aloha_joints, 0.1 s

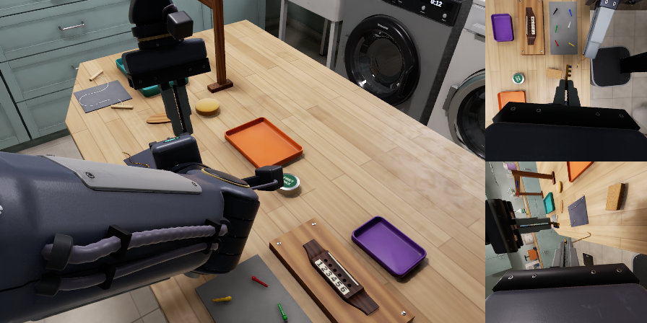R joints -10 33 -6 104 66 44 144, 511 0 222, 23 84 -50, -8 -49 -87, 4. L joints -17 44 -9 65 9 74 88, 566 66 232, -6 -37 -93, -98 17 0, 4. Torso joints 519. Camera 357 -374 584, 44 61 -66, 80 -60 -1
[-0.288, 0.768, -0.153, 1.141, 0.149, 1.299, 1.538, 0.04, -0.167, 0.582, -0.098, 1.811, 1.151, 0.765, 2.521, 0.03, 0.519]

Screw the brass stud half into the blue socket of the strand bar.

[-0.287, 0.766, -0.153, 1.145, 0.150, 1.297, 1.537, 0.00, -0.193, 0.618, -0.089, 1.769, 1.161, 0.742, 2.550, 0.00, 0.519]
